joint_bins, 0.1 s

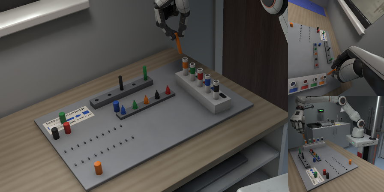R joints -1 38 57 -128 -86 136, 746 112 216, -6 -12 -99, 42 90 -14, 2, tips 21 55 177, 33 80 178, 9 77 178, -14 58 89, -30 56 81. Torso joints 510. Base. Camera -476 557 858, 80 -20 -56, -30 -95 -9

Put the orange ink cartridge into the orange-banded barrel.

128 127 131 126 130 126 1 128 128 128 128 128 128 128 128 128 128 128 128 128 128 128 128 128 128 128
